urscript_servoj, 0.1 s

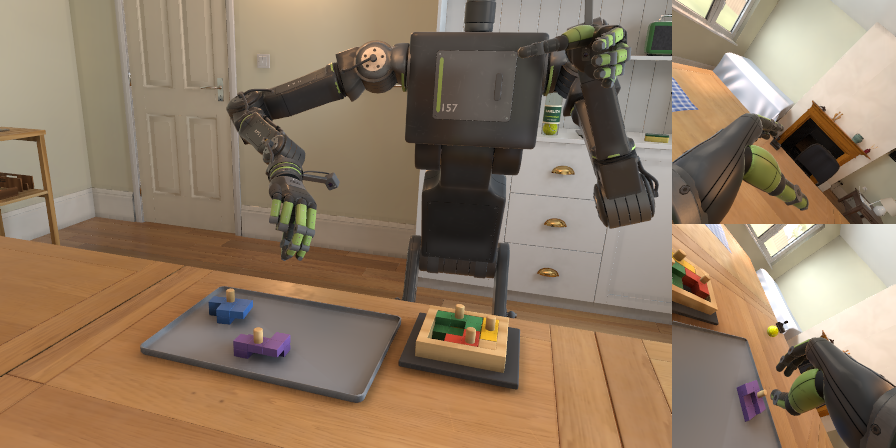R joints 22 69 -43 116 24 -24 22, 502 -277 912, 52 -4 -85, 69 61 39, 27, tips 15 26 125, 24 68 126, 6 68 125, -10 40 66, -21 39 59. L joints 42 13 -17 137 6 -91 104, 506 106 1239, 68 -71 -18, -73 -69 -2, 96, tips 15 12 123, 21 -106 124, 4 -106 125, -13 -107 122, -28 -104 102. Torso joints 447. Camera 1300 -6 1226, -93 -22 -30, -24 97 2
servoj([0.3768, 1.2097, -0.7445, 2.0202, 0.4262, -0.4218, 0.3849]) # right
rq_move(183) # right
set_thumb([0.015, 0.026, 0.125]) # right
set_index([0.024, 0.068, 0.126]) # right
set_middle([0.006, 0.068, 0.125]) # right
set_ring([-0.010, 0.040, 0.066]) # right
set_little([-0.021, 0.039, 0.059]) # right
servoj([0.7264, 0.2231, -0.3016, 2.3859, 0.1130, -1.5867, 1.8066]) # left
rq_move(0) # left
set_thumb([0.015, 0.012, 0.123]) # left
set_index([0.021, -0.106, 0.124]) # left
set_middle([0.004, -0.106, 0.125]) # left
set_ring([-0.013, -0.107, 0.122]) # left
set_little([-0.028, -0.104, 0.102]) # left
set_torso([0.447])

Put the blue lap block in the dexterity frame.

servoj([0.2781, 1.2000, -0.6393, 2.0377, 0.3502, -0.5271, 0.5414]) # right
set_little([-0.021, 0.039, 0.060]) # right
servoj([0.7265, 0.2230, -0.3021, 2.3856, 0.1119, -1.5868, 1.8069]) # left
